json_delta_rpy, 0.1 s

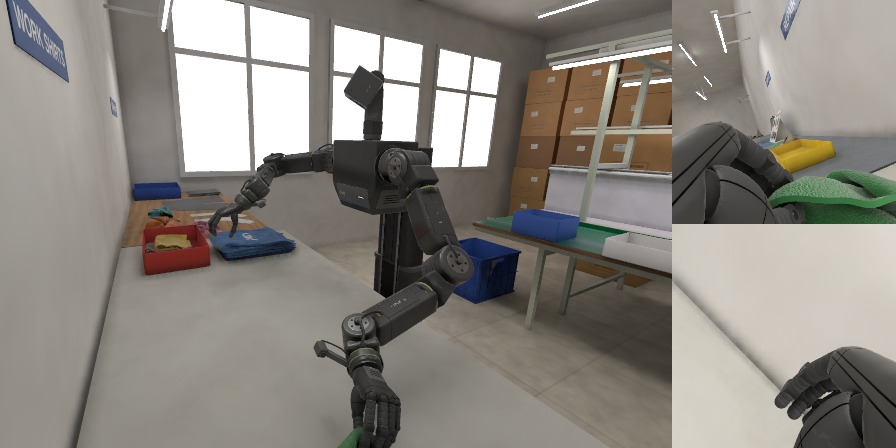R 516 -208 199, 24 2 -97, 96 11 25, 44, tips 12 11 104, 18 67 105, 3 67 105, -11 68 102, -23 69 92. L 488 619 86, 51 52 -68, 0 -80 -61, 0, tips 14 -36 102, 18 -49 105, 3 -47 104, -11 -43 102, -23 -45 92. Base. Camera 719 926 514, -49 -84 -24, -87 49 3

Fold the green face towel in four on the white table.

{"right": {"position": {"x": -1.7, "y": 8.0, "z": -3.4}, "rotation": {"roll": 0.5, "pitch": 0.8, "yaw": 0.5}}, "left": {"position": {"x": -0.6, "y": -3.0, "z": 8.7}, "rotation": {"roll": -0.1, "pitch": 0.5, "yaw": -1.8}}}
